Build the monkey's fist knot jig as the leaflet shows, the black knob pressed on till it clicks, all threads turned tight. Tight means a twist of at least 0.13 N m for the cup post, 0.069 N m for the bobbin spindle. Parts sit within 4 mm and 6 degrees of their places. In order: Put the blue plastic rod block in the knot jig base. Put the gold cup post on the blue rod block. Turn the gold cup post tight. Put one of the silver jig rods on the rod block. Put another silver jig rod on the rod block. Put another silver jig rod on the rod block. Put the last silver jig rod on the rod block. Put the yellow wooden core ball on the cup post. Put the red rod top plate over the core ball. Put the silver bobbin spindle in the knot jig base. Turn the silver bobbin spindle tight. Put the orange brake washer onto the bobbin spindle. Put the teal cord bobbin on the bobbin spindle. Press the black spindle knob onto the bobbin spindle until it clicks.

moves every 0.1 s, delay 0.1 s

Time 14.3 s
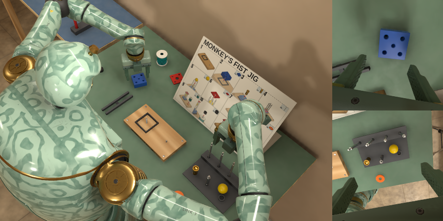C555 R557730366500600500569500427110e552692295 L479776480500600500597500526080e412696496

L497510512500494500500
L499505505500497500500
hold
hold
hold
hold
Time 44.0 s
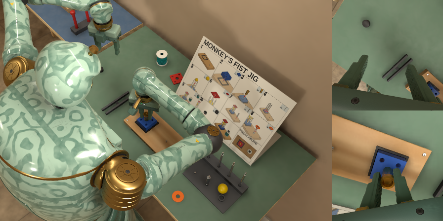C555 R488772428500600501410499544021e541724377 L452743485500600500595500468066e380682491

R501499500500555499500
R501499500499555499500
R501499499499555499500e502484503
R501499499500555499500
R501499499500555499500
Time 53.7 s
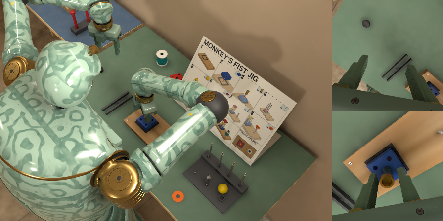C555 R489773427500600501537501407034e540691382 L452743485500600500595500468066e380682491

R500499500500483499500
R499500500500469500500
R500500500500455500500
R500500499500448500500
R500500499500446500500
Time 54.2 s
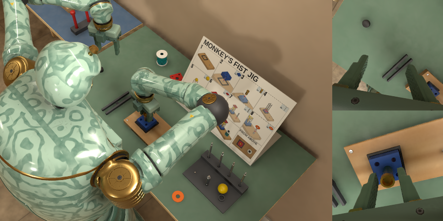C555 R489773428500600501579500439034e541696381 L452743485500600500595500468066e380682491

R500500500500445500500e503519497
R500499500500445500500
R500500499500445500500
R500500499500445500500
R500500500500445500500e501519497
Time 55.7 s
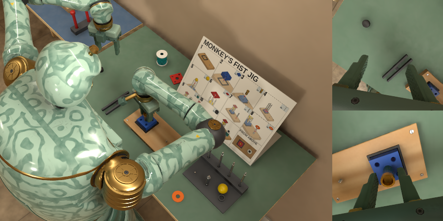C555 R488772428501600500425500566034e541722377 L452743485500600500595500468066e380682491

R500500499500445500500
R500500500500445500500
R500500500500445501500
R500499500500445501500e493518497
R500499500501445501500
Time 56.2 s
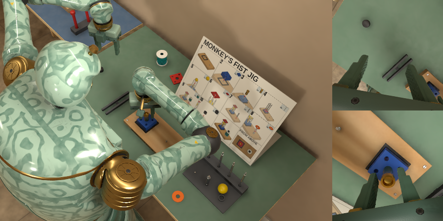C555 R489772428500600500405500470034e538731376 L452743485500600500595500468066e380681491

R499500499501452500500
R499500499500463500500
R500500500500476500466
R500500500500489500500
hold
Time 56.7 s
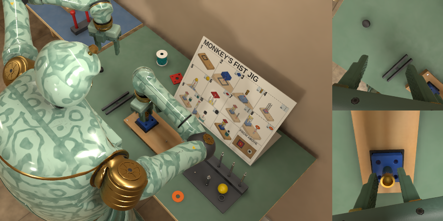C555 R488772428500600501446501416021e536736375 L452743485500600500595500468066e380681491

hold
R500500500500507500500
R500500500500517500500e502498501
R500500500500530499500
R500500500500543499500
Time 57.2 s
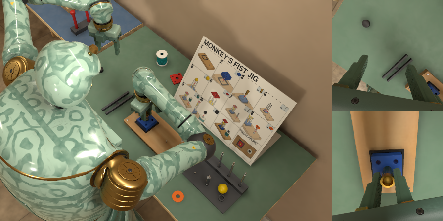C555 R488772428500600501433501426021e537734376 L452743485500600500595500468066e380682491

R500500500500551499500e506486501
R500500500500553499500
R500500500500553499500
R500500500500553499500e506484502
R501499500500553499500
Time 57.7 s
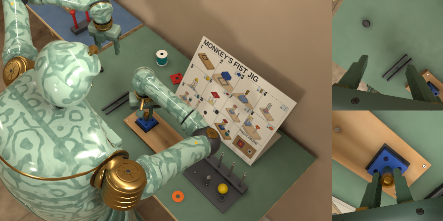C555 R488772428500600501401500511021e540726376 L452743485500600500595500468066e380682491

R501499499499553499500
R501499499499553499500e503485503
R501499500499553499500
R500499500500553499500
R500499500500553499500
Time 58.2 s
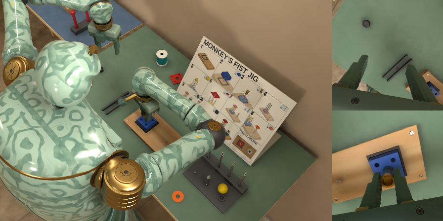C555 R488772428500600501455499589021e542718378 L452743485500600500595500468066e380682491

R501499499499553499500e501485503
R500499499499554499500
R500499499500554499500
R500499499500553500500
R500499499500553500500e500486502
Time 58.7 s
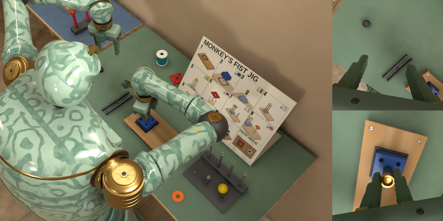C555 R488773428501600501550499586021e543709379 L452743485500600500595500468066e380682491

R500499499500553500500
R500499499500553500500
R500499499499553500500
R500499499499553500500
R500499499500553500500e497486503
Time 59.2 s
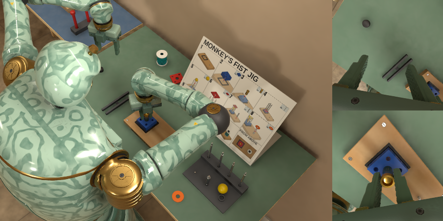C555 R488773428500600500600500506022e542700381 L452743485500600500595500468066e380681491

R500499500500554500500
R500499500500554500500
R500499500500549500500
R500499500500540500500
R500499499500530500500e498493501
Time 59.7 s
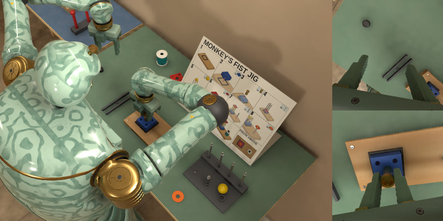C555 R489773428500600501564500423022e540693382 L452743485500600500595500468066e380681491

R500499499500521500500
R500499499500514500500
R500499500500508500500
R500499500500504500500
R500499499500502500500
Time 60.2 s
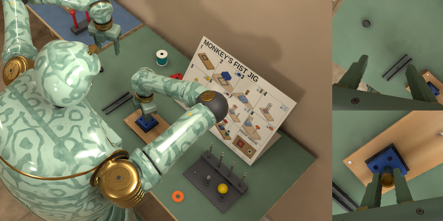C555 R489773428500600501539500408021e540691382 L452743485500600500595500468066e380681491

hold
hold
R500499499500501500511
hold
hold
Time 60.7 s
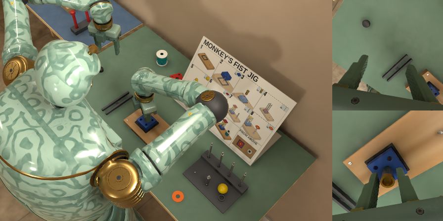C555 R489773427500600501537501407032e540691382 L452743485500600500595500468066e380681491

hold
R499497500
R499491500
R500482500
R502473499500499500500
R508469494500498500500
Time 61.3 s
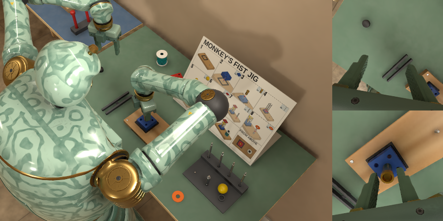C555 R489768427500600501537501407032e540686381 L452743485500600500595500468066e380681491

R518471487500496500500
R529477480500494500500
R537484474500493500500
R540488471500493500497e524500454
R541489471499493500500e521502454
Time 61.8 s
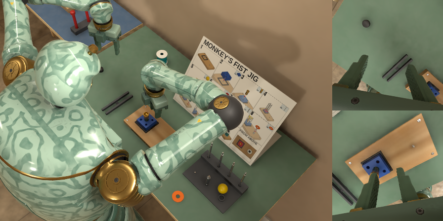C555 R503755418500600501546501411032e551680362 L452743485500600500595500468066e380681491

R541489471499492499500e518503453
R541489471499492499500
R542490471499492499500
R542490470499492500500
R542490470500492500497
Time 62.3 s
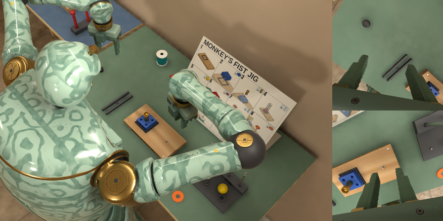C555 R525749404501600501558500418029e558682336 L452743485500600500595500468066e380682491

R541490471500492499497
R538494473499493499500
R533501477499494499500
R523508484499496499500
R512512491
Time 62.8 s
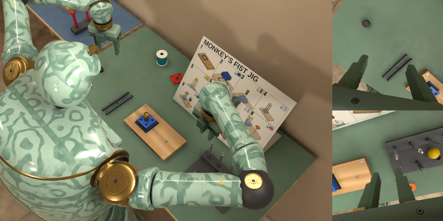C555 R545746391501600501568500426026e558687318 L452743485500600500595500468066e380682491

R505509497
R501504499
R500501499500500500500
hold
hold
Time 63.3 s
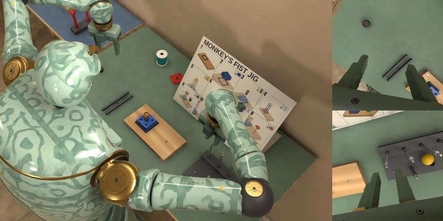C555 R547750390501600501568500427026e559688317 L452743485500600500595500468066e380681491

R501504501
R502510503499500500500
R502516502
R501521501
R501523501500500500500
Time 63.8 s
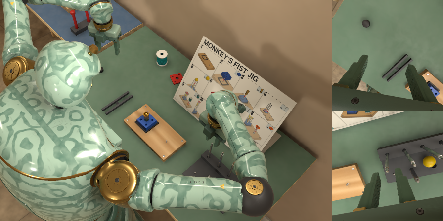C555 R548755390501600500568499427026e559691319 L452743485500600500595500468066e380681491

R500521500
R500515499500500500500
R500510499
hold
R499501500
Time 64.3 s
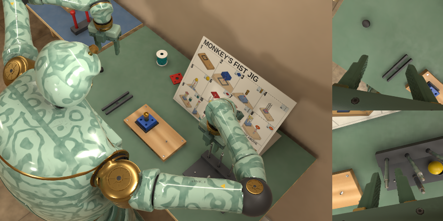C555 R548764391500600499568499427026e560695320 L452743485500600500595500468066e380681491

hold
R500500500500500500474
hold
hold
hold
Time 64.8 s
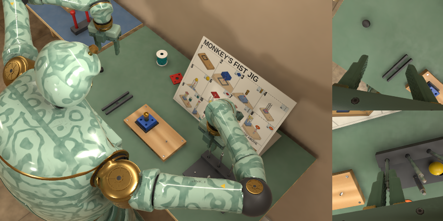C555 R548764391500600499568499427007e560695320 L452743485500600500595500468066e380681491

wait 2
R499493499
R499485500
R500474500
R498466501
R492463506
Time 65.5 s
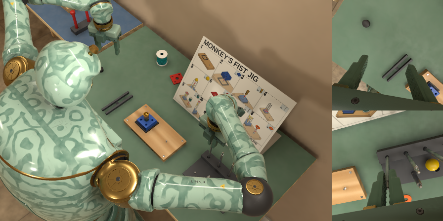C555 R548754391501600500568499427007e559690319 L452743485500600500595500468066e380681491

R485465511
R475472519
R466479526500499501500
R460486531
R457491532
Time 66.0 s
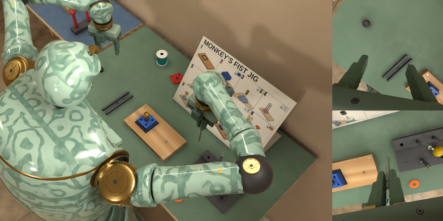C555 R533741401501600499569499428007e557679333 L452743485500600500595500468066e380681491

R455494533501500500500
R455494533
R455494533
R456493534
R456493534
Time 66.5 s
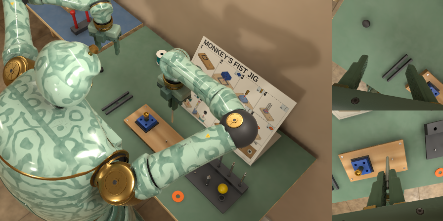C555 R509738418501600499569499427007e549671359 L452743485500600500595500468066e380681491

R456495533
R460504529
R467515524e483511532
R478525516
R488531510
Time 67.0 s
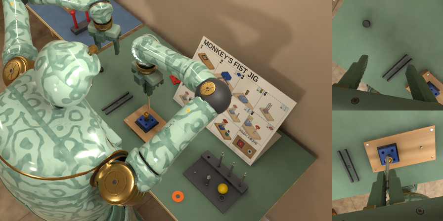C555 R490743432501600499569499428007e537673378 L452743485500600500595500468066e380682491

R495527504
R499519501
R501510500
hold
R500500499
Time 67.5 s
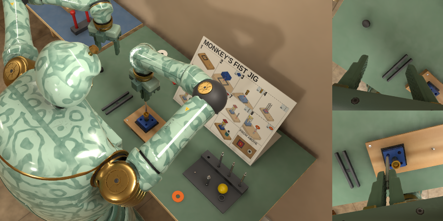C555 R489751433500600500569500428007e537678381 L452743485500600500595500468066e380682491

hold
R500500499
R501503500
R501507499
R500509499
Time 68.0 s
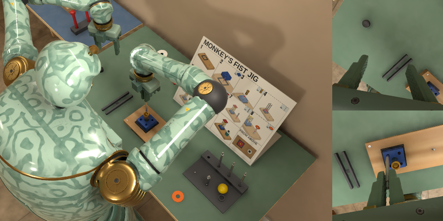C555 R489753433500600500569500428007e537679381 L452743485500600500595500468066e380682491

R500508499500500499500
R500507500
R500508500
R500511500
R500514499
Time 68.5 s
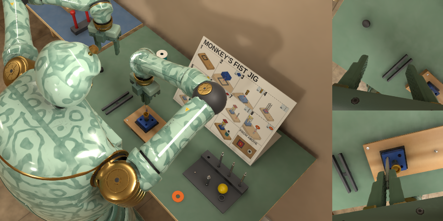C555 R489758433501600500569499428007e537682382 L452743485500600500595500468066e380682491

R501511499
R500507499
hold
hold
hold
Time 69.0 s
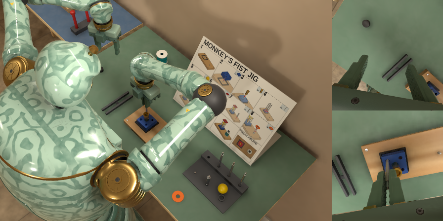C555 R489761433501600500569500428007e538684383 L452743485500600500595500468066e380682491

R500502500499500500510
hold
R500499500
R500492500
R500485500
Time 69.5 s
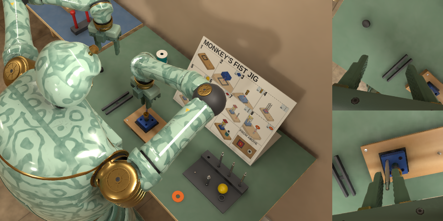C555 R489760433501600499569499428017e537684383 L452743485500600500595500468066e380682491

R500475499
R501468498
R507468493
R517473486500500500503
R528483477
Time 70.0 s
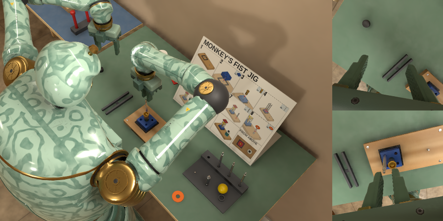C555 R493746430501600500569499428020e539674376 L452743485500600500595500468066e380682491

R537492469e527500460
R541498465e529507455
R542501465e525508454
R543502465
R543501465499500500503
